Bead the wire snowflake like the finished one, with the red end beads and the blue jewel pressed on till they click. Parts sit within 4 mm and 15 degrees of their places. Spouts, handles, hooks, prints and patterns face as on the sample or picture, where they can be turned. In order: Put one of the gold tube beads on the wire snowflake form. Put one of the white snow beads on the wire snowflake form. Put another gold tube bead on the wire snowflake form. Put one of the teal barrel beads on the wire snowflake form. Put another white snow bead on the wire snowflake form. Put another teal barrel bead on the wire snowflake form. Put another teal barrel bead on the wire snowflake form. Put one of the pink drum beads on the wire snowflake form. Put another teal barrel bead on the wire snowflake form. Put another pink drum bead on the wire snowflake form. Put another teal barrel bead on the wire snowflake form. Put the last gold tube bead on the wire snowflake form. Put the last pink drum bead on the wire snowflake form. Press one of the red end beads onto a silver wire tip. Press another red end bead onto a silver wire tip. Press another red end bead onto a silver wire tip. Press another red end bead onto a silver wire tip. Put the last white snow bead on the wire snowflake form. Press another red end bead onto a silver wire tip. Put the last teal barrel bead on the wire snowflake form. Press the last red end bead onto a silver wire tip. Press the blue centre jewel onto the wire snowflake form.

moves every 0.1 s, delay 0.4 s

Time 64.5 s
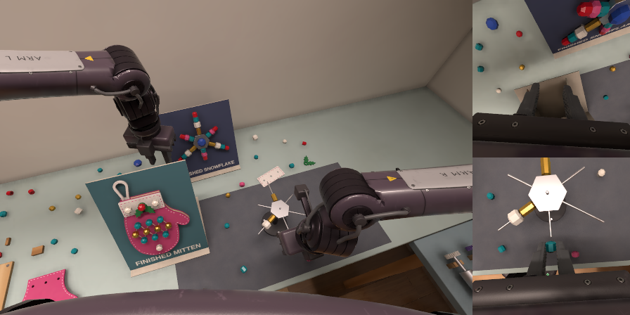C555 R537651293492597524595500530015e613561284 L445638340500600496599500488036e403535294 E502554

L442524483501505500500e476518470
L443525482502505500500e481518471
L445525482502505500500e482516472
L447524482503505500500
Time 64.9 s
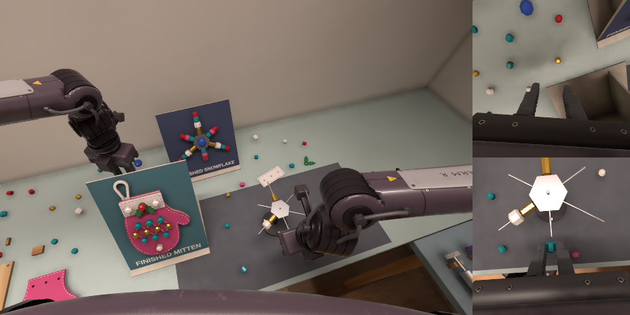C555 R537651293492597524595500531015e613561284 L419648334499600494598500483036e389542282 E502554

L451524482503505500500
L461520486502504500500
L473516489502502500500
L485511493502501500500
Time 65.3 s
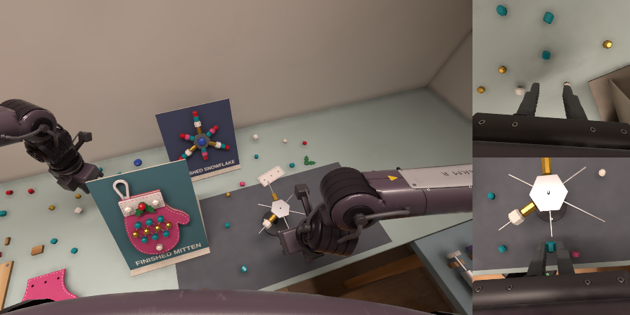C555 R537650293492597524595500531015e613561284 L394659326500600497597499475036e379549268 E502554

L493507496501501500500
hold
hold
hold
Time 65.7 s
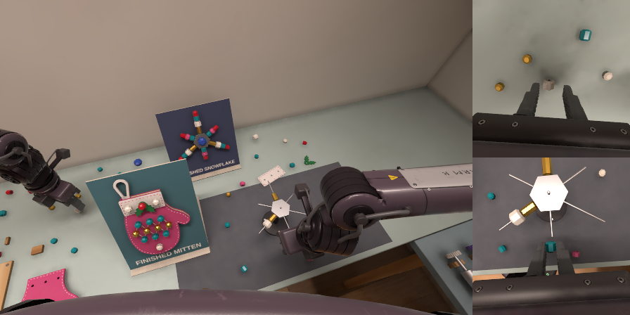C555 R537650293493597524595500531015e614561284 L379667320500600500596500471036e376552261 E502554

hold
hold
hold
R503500499 L503499499
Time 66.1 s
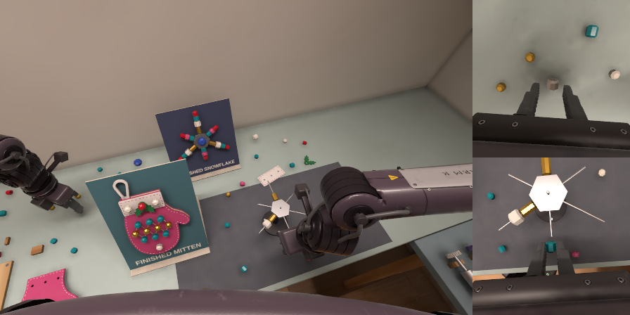C555 R537650293492597524595500531015e614561284 L377669320500600500595500470036e376553261 E502554

hold
hold
hold
L501499499
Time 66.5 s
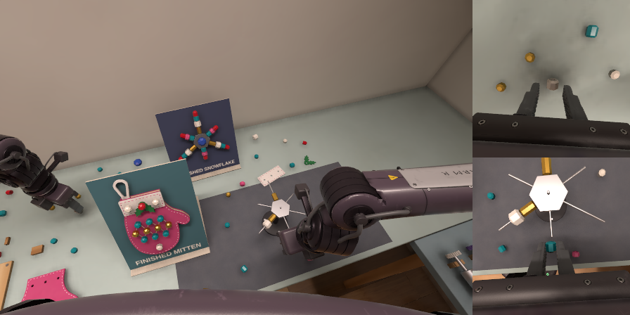C555 R537650293492597524595500531015e614561284 L377669320500600500595500470036e376553261 E502554

hold
hold
hold
hold
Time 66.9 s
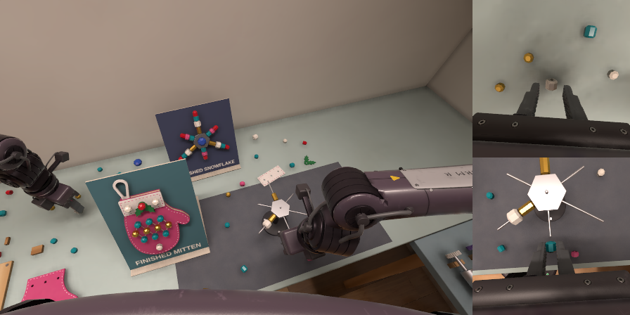C555 R538650293492597524595500531015e614561283 L378669320500600500595500470036e376553261 E502554

hold
hold
hold
hold
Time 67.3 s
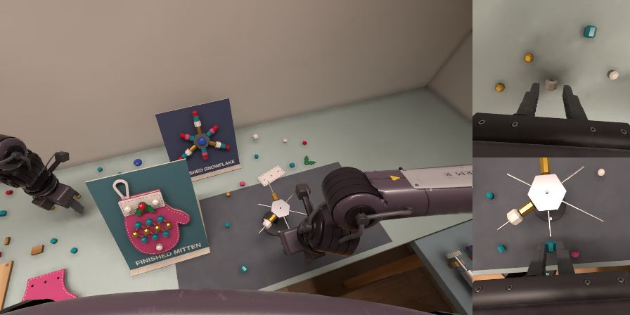C555 R538650293492597524595500531015e614561283 L378669320500600500595500470036e376553261 E502554

hold
hold
hold
hold
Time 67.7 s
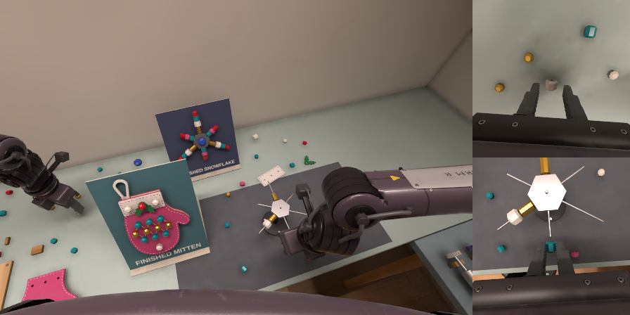C555 R538650293492597524595500531015e614561283 L378669320500600500595500470036e376553261 E502554

hold
hold
hold
hold
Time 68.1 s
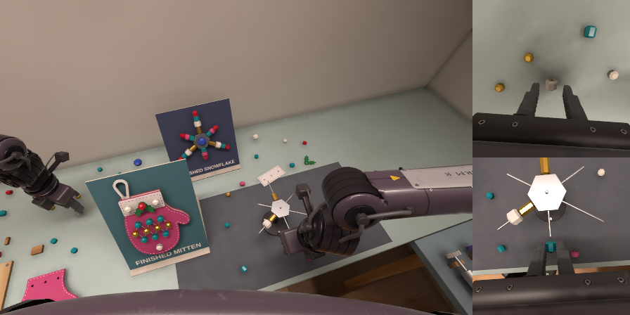C555 R538650293492597524595500531015e614561283 L378669320500600500595500470036e376553261 E502554

hold
hold
hold
hold
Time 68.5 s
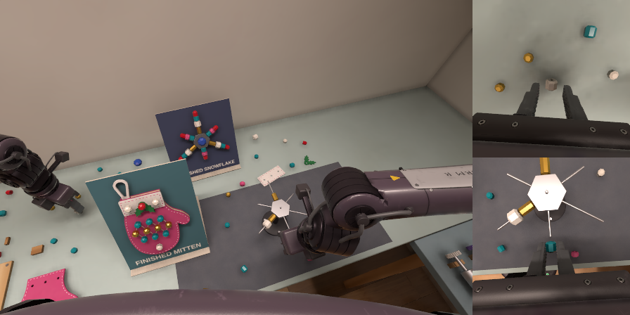C555 R538650293492597524595500531015e614561283 L378669320500600500595500470036e376553261 E502554

hold
hold
hold
hold
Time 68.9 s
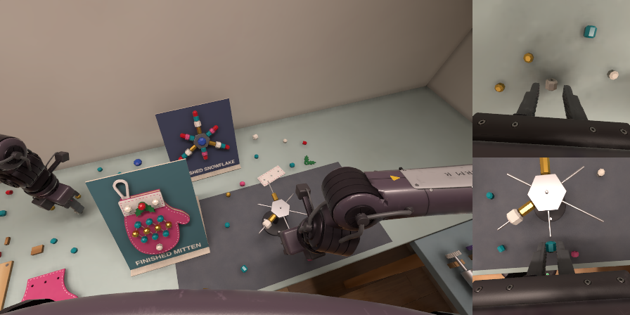C555 R538650293492597524595500531015e614561283 L378669320500600500595500470036e376553261 E502554

hold
hold
hold
hold
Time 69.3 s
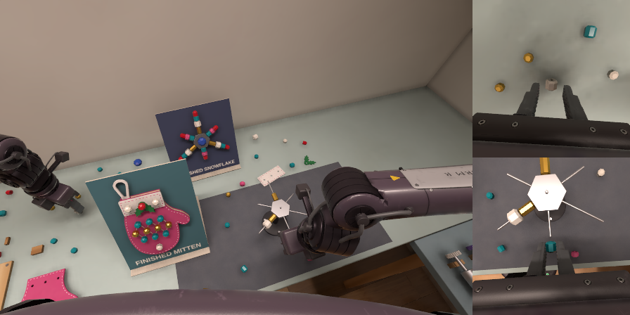C555 R538650293492597524595500531015e614561283 L378669320500600500595500470036e376553261 E502554

hold
hold
hold
hold
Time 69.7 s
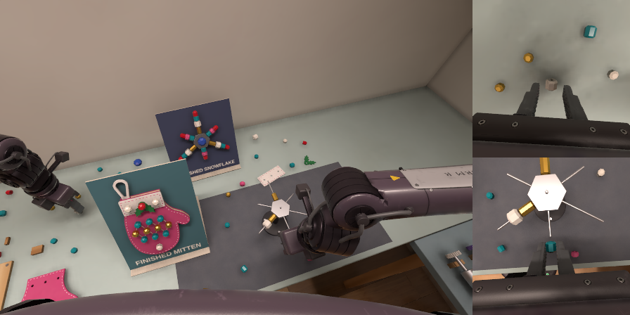C555 R538650293492597524595500531015e614561283 L378669320500600500595500470036e376553261 E502554

hold
hold
hold
hold
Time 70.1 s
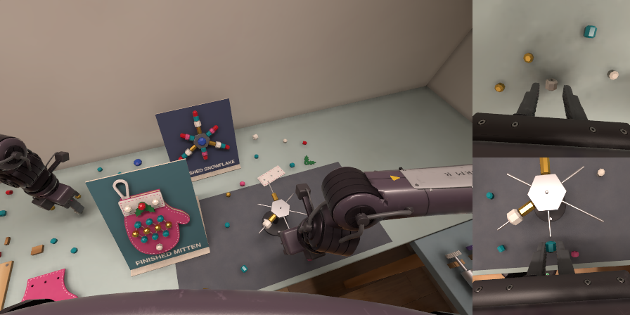C555 R538650293492597524595500531015e614561283 L378669320500600500595500470036e376553261 E502554

hold
hold
hold
hold
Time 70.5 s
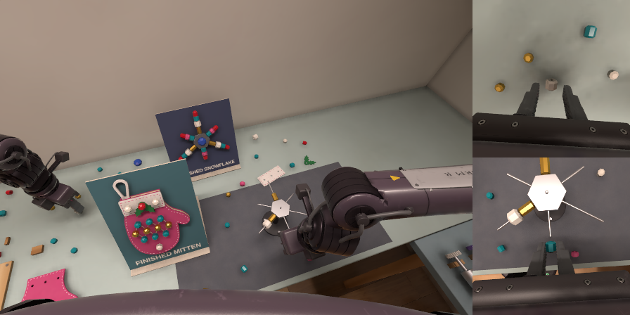C555 R538650293492597524595500531015e614561283 L378669320500600500595500470036e376553261 E502554

hold
hold
hold
hold
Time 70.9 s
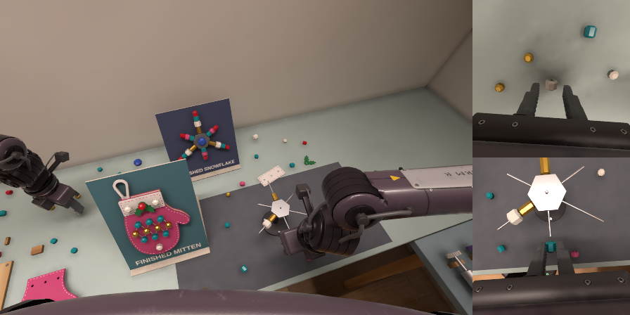C555 R538650293492597524595500531015e614561283 L378669320500600500595500470036e376553261 E502554

hold
R501499501 L501503499
R500499502 L502508500
R500500503 L502512500
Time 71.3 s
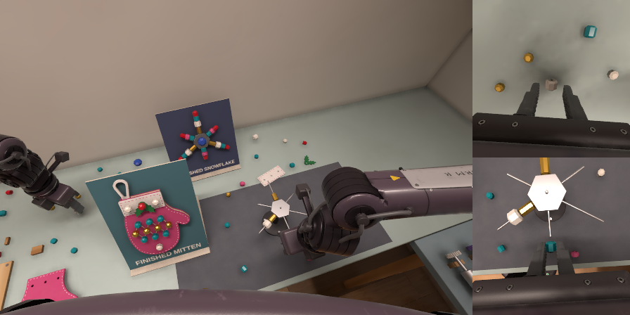C555 R538650293492597524595500531015e614561283 L378669320500600500595500470036e376553261 E502554

R500500503 L501513500
R500500503 L500510498
R499499503 L501505499
R499499505 L501502498
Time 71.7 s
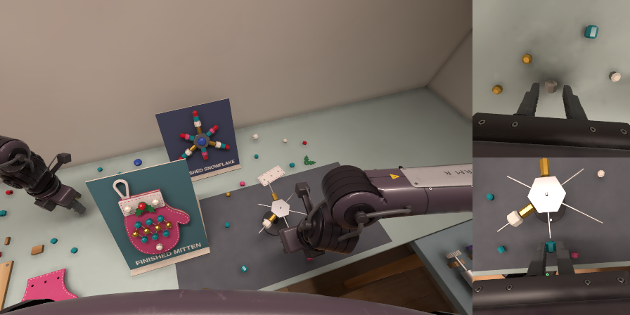C555 R538650294492597524595500531015e614561284 L378672320500600500595500470036e376553262 E502554

R499500507 L501500499500501500464
R497500509
R496499511
R497499512
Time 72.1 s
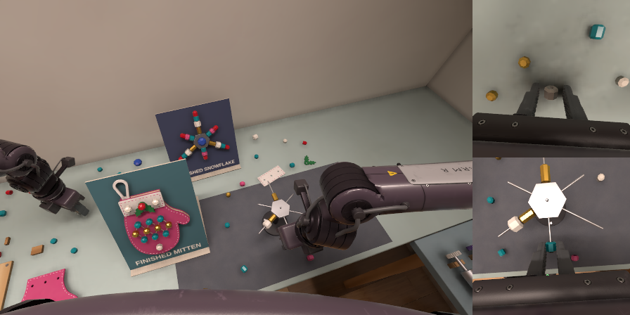C555 R537650296492597524595500531015e614560284 L378676320500600500595500470036e378555264 E502554

R498500510
R499500507
R499499504500500501510
hold
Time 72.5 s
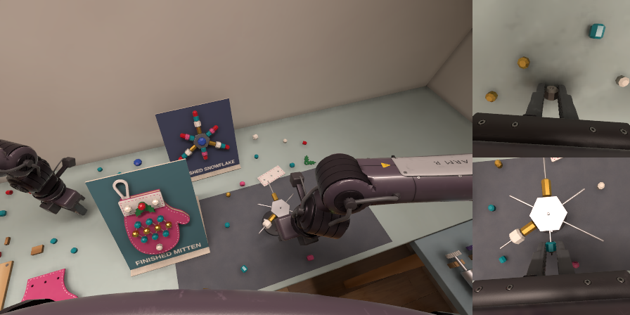C555 R536650301493597524595500531015e612560286 L378676320500600500595500469019e378555265 E502554

hold
R501500499
hold
hold
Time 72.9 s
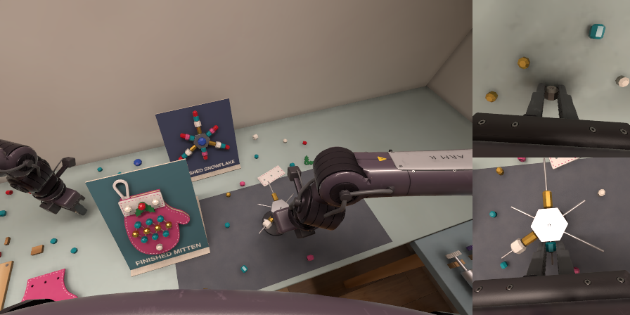C555 R535650304492597524595500531015e611560286 L378676320500600500595500469019e378555265 E502554

hold
hold
hold
hold
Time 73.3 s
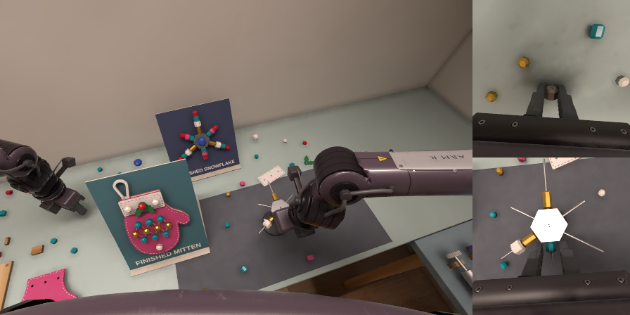C555 R535650304492597524595500531025e611560286 L378676320500600500595500469019e378555265 E502554

hold
hold
hold
hold
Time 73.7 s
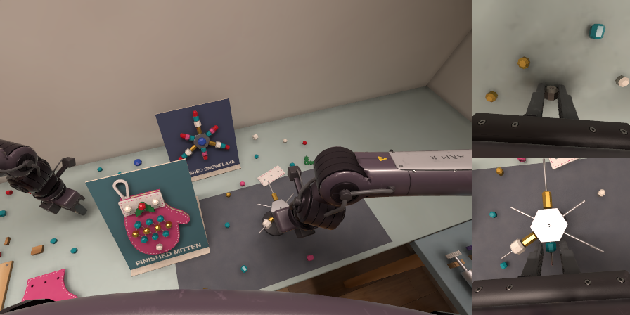C555 R535650304492597524595501531025e611560286 L378676320500600500595500469019e378555265 E502554

hold
hold
hold
hold
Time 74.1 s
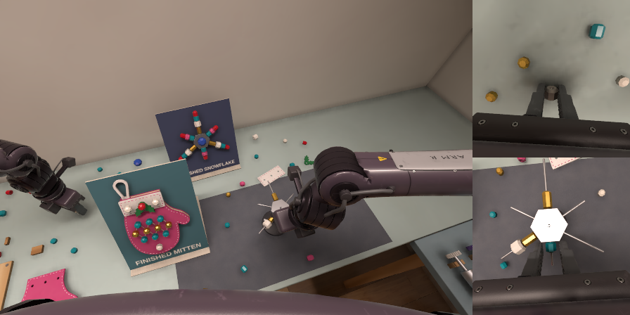C555 R535650304492597524595501531025e611560286 L378676320500600500595500469019e378555265 E502554

hold
hold
hold
hold
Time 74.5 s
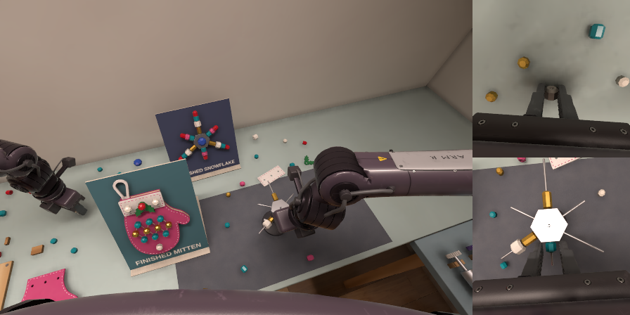C555 R535650304492597524595501531025e611560286 L378676320500600500595500469019e378555265 E502554

hold
hold
hold
hold
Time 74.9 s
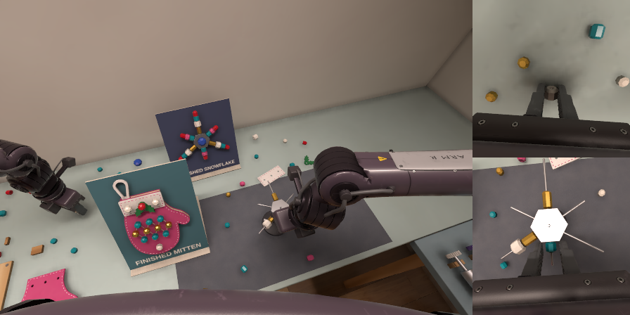C555 R535650304492597524595501531025e611560286 L378676320500600500595500469019e378555265 E502554

hold
hold
hold
hold
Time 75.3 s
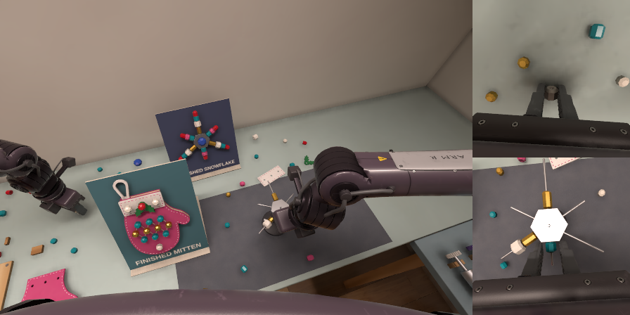C555 R535650304492597524595501531025e611560286 L378676320500600500595500469019e378555265 E502554

R501499499 L501498499
R501496498 L503493499500499501500
R500493497e497494502 L507487500499498501500
R499489495 L519479503497495501500e502498505
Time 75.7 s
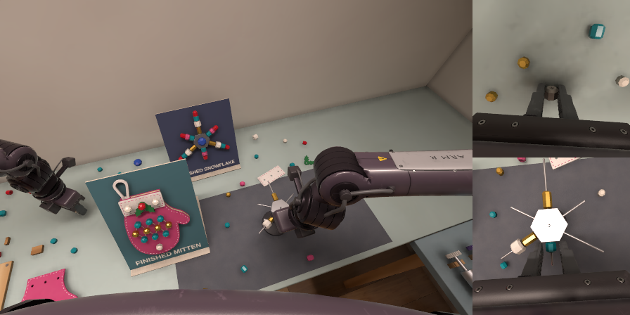C555 R535650304492597524595501531025e611560286 L378676320500600500595500469019e378555265 E502554

R496486493501500500507 L532473508496491501500e504498511
R491490488500498500500 L543471510494488501500e509496521
R486496484500496500500 L551471512493486501500e515493529
R481503480500493500500 L555473513494486501500e517496530
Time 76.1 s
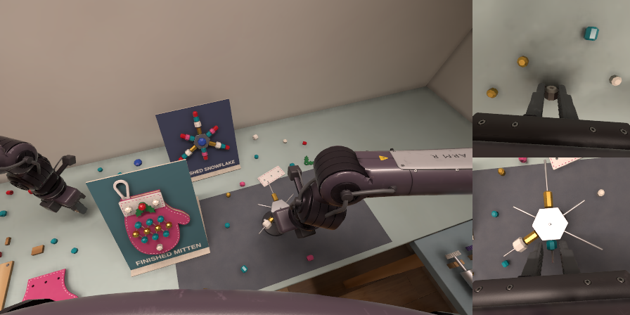C555 R534648303492597524595501531025e611560287 L380673320499600499596500472019e377555264 E502554

R477509475500491500500 L556475513497487501500e517497528
R472515470500487500500 L557477513500489500500e516497526
R468520468500484500500 L557480514502491499500e518495525
R468527469500484500500 L558483515502493500500
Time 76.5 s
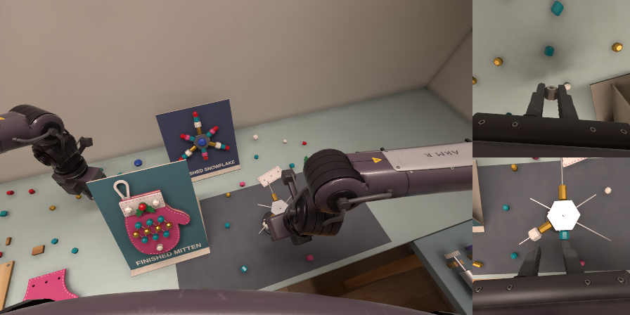C555 R529646298491597524594500535032e607559290 L400661326499600490600500490019e380553271 E502554

R471531474500484500500 L559483517502494500500
R479532483500488500500 L560485515501494500500e531493532
R487528491500492501500 L560487514501495500500e537488532
R493520496500496501500 L560489513501495500500e541489530
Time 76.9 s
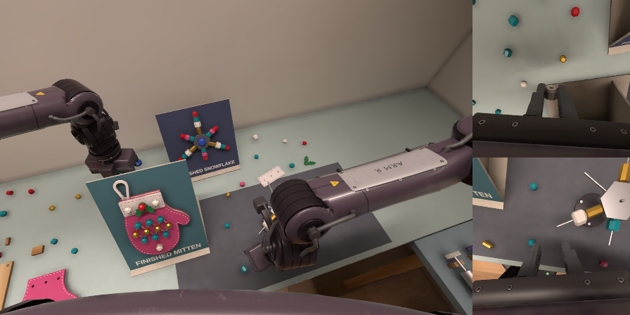C555 R516653285486597521585500553032e594565298 L424651333500600490600500506019e387551281 E502554

R497512499 L561490511501495500500e542493527
R499505500 L561493508502495500500e543499523
L561496505502495500500e548497521
L561499502502496500500e551498518
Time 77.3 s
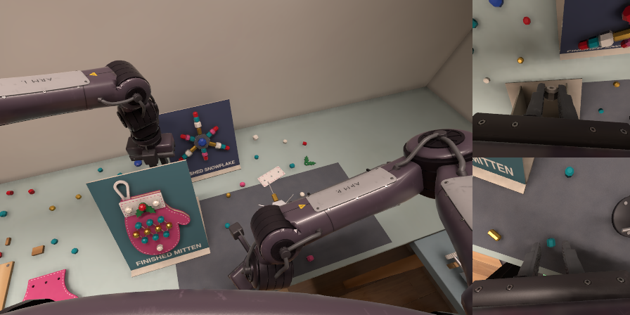C555 R508667279483597519575500566032e584576299 L451646340501600492599500514019e401548294 E502554

L562501501502496500500e550502515
L562506496502496500500e550509511
L561507495503496500500
L558510492503497500500
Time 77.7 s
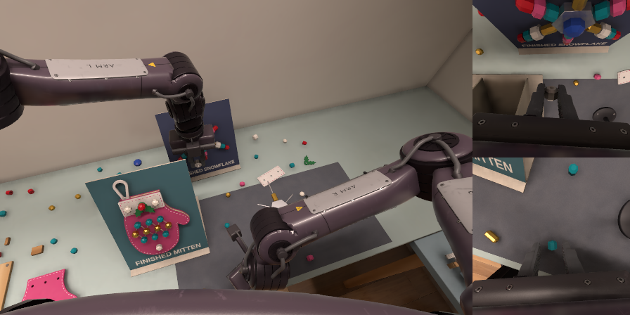C555 R507669279483597519575500567032e583578298 L477643344501600494598500521019e420546305 E502554

L553510492503497500500
L543510491
L532508492501499500500
L519507494501499500500
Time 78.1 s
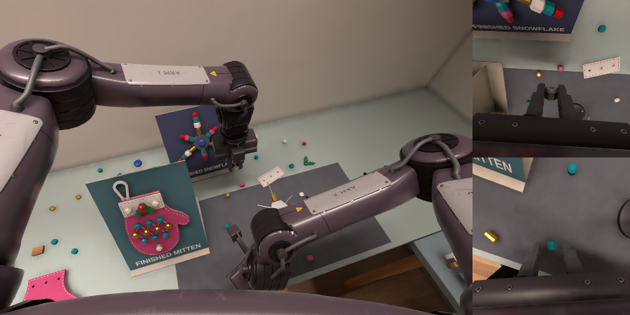C555 R507669279483597519575500566032e583578298 L504647343501600497596500527019e441548310 E502554

L508504495
L502502497
hold
hold
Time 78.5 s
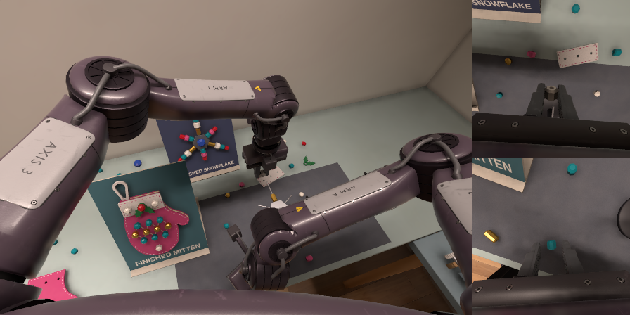C555 R506669279483597519575500566032e582578298 L522651339500600499595500530019e459553309 E502554

hold
hold
hold
R498499499 L497499499
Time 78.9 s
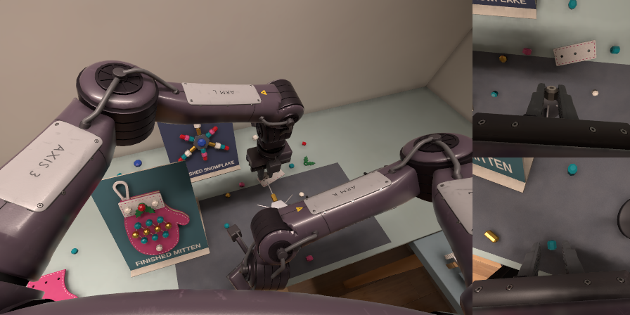C555 R507669279483597519575500566032e583578298 L523652339500600500595500530019e462555308 E502554

hold
hold
L499499498
hold
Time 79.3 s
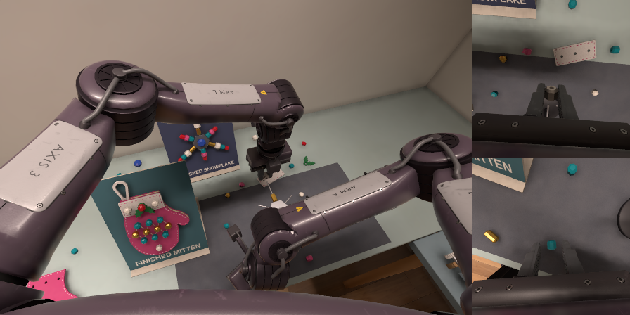C555 R507669279483597519575500566032e583578298 L523652339500600500595500530019e462555308 E502554

hold
hold
hold
hold
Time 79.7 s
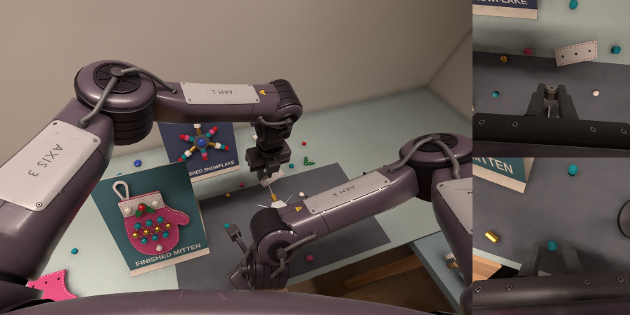C555 R506669279483597519575500566032e582578299 L523652339500600500595500530019e461554309 E502554

hold
hold
hold
hold
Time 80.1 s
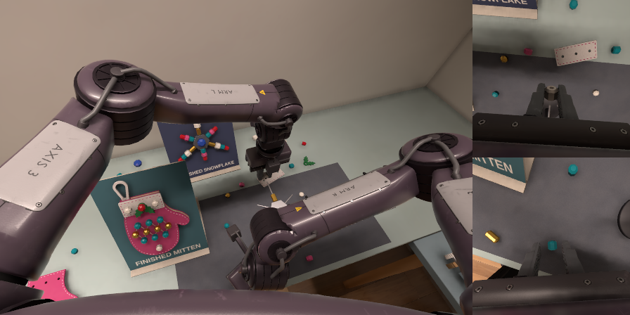C555 R506669279483597519575500566032e582578299 L523652339500600500595500530019e461554309 E502554

hold
hold
hold
R499504499 L499499497
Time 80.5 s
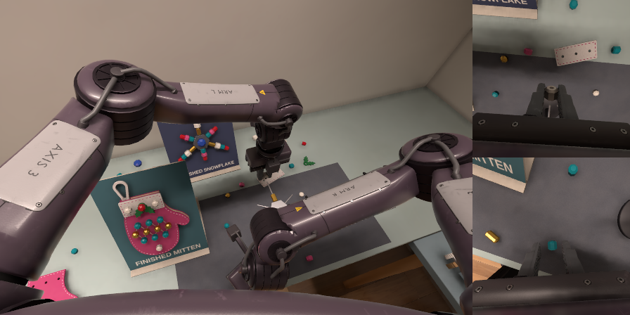C555 R506669279483597519575500566032e582578299 L523652339500600500595500530019e461554309 E502554

R499509500 L500499494
R499513500501501500500 L501499493
R500515500 L501499493
R500512499 L501499493
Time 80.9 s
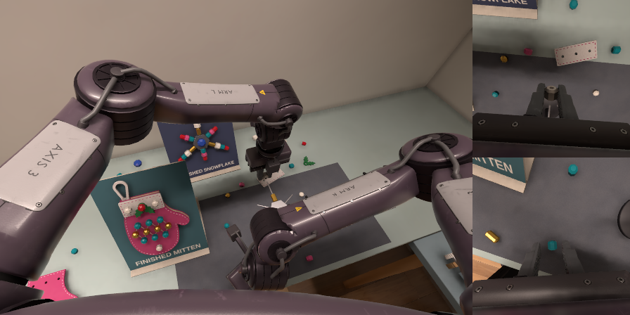C555 R506669279483597519575500566032e582578299 L523652339500600500595500530019e461554309 E502554

R499506500 L501499494
R499502499 L501500494
R499501499500500500468 L501500492
L501499489
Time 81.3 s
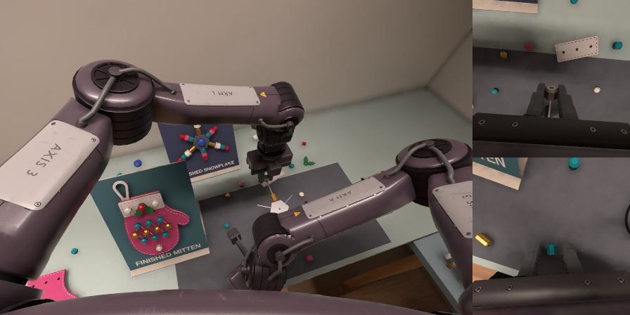C555 R506675279483597520575500566032e582580298 L523652336500600500595500530019e461554309 E502554

R500499499 L502499488
L503499487
L503499487
L502499488
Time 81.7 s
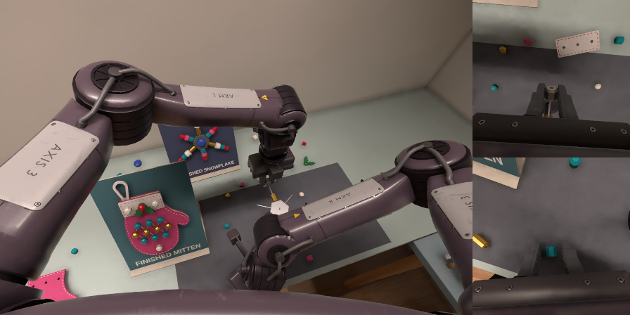C555 R506677279483597520575500566032e582581297 L524652333500600500595500530019e460555309 E502554

L502499490
L501500493
L500500495500500500510
L500499497
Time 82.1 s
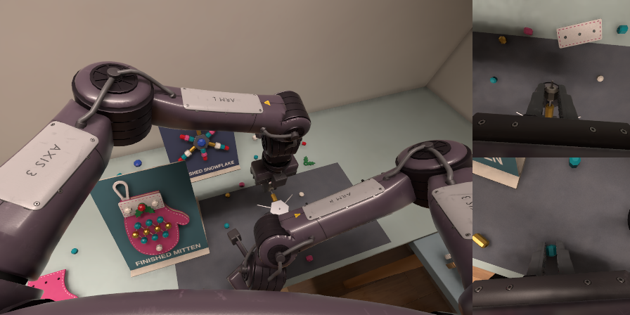C555 R506676279483597520575500566015e582581297 L526652328500600500595500530019e460555309 E502554

hold
hold
hold
hold
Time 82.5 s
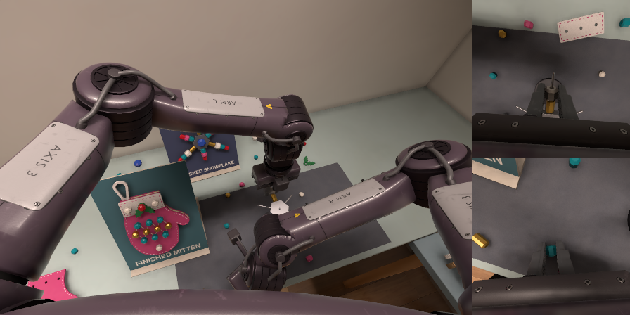C555 R506676279483597520575500566015e582581297 L527652326500600500595500530019e460555309 E502554

hold
hold
hold
hold
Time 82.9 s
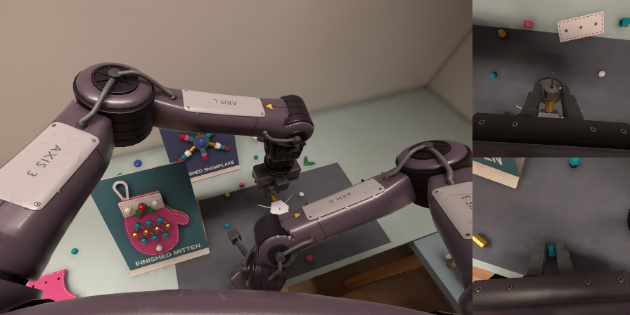C555 R506676279483597520575500566015e582581297 L527652326500600500595500530029e460555309 E502554

hold
hold
hold
hold
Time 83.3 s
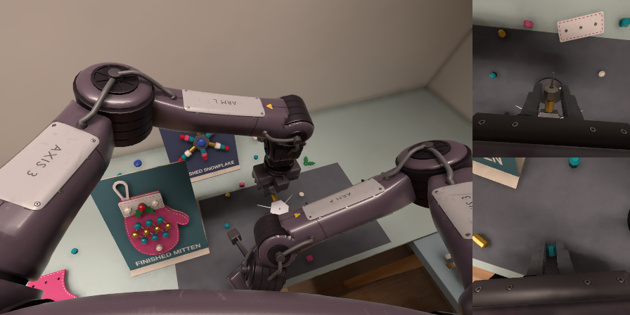C555 R506676279483597520575500566015e582581297 L527652326500600500595500530029e460555309 E502554

hold
hold
hold
hold
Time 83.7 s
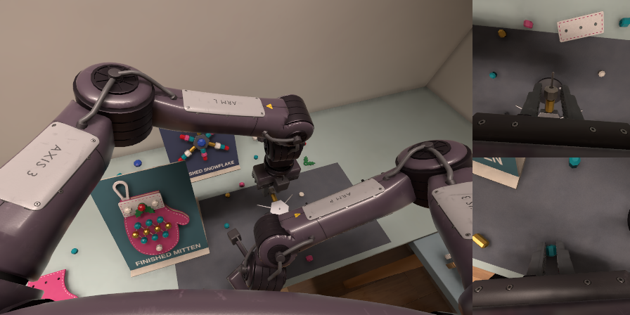C555 R506676279483597520575500566015e582581297 L527652326500600500595500530029e460555309 E502554

hold
hold
hold
hold
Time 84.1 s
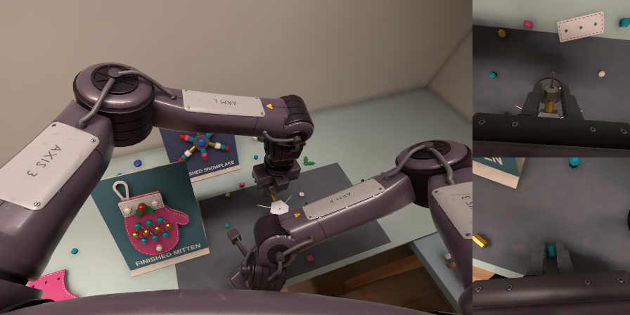C555 R506676279483597520575500566015e582581297 L527652326500600500595500530029e460555309 E502554

hold
hold
hold
hold
